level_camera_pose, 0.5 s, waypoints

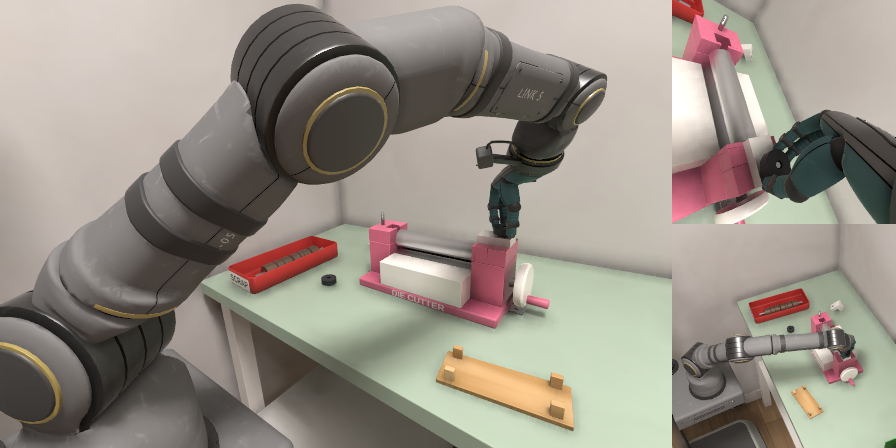R 259 168 485, 0 100 0, 15 0 99, 25, tips 10 20 104, 19 58 105, 3 57 105. Base. Camera 313, -2 28 96, 100 8 0
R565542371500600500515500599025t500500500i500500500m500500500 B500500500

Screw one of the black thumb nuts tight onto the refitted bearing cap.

R565542371500600500536500593010t509534486i498479492m501488495
